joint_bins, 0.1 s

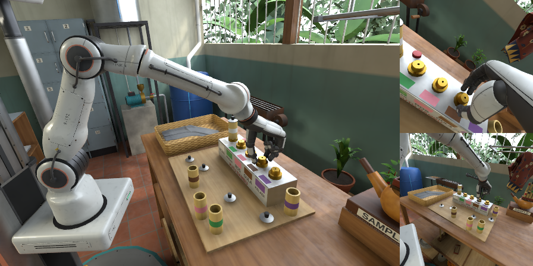R joints -6 20 96 12 34 -40, 718 131 133, 0 0 -100, 92 39 0, 39, tips 22 36 177, 33 97 178, 9 97 178, -14 57 93, -30 56 85. Torso joints 434. Base. Camera 518 -566 568, -3 91 -42, 100 0 -7

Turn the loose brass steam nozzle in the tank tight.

131 132 123 138 141 96 74 128 128 128 128 128 128 128 128 128 128 128 128 128 128 128 128 128 128 128
